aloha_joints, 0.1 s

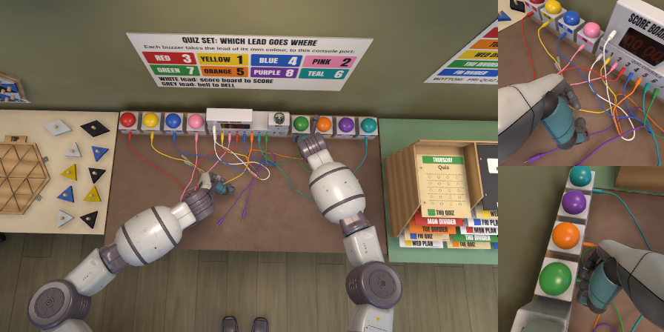R joints 95 21 -85 43 67 -66 137, 1007 -207 45, 43 48 -76, -11 -81 -58, 0, tips 21 45 133, 28 68 137, 9 56 78. L joints 93 39 -89 92 58 -62 128, 810 78 72, 10 -64 -76, -55 -67 50, 10, tips 24 -36 133, 26 -80 135, 9 -55 93. Torso joints 492. Base. Camera 627 -3 1236, 22 0 -98, 2 -100 1
[1.626, 0.676, -1.558, 1.608, 1.005, -1.078, 2.225, 0.09, 0.024, -0.036, 0.133, 0.026, -0.080, 0.135, 0.009, -0.055, 0.093, 1.655, 0.359, -1.480, 0.746, 1.177, -1.154, 2.384, 0.00, 0.021, 0.045, 0.133, 0.028, 0.068, 0.137, 0.009, 0.056, 0.078, 0.492, 0.000, 0.000, 0.000]

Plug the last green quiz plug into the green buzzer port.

[1.624, 0.674, -1.559, 1.601, 1.008, -1.075, 2.221, 0.09, 0.024, -0.036, 0.133, 0.025, -0.080, 0.136, 0.009, -0.055, 0.093, 1.657, 0.332, -1.476, 0.696, 1.183, -1.146, 2.356, 0.00, 0.027, 0.064, 0.122, 0.032, 0.047, 0.122, 0.009, 0.056, 0.078, 0.492, 0.000, 0.000, 0.000]
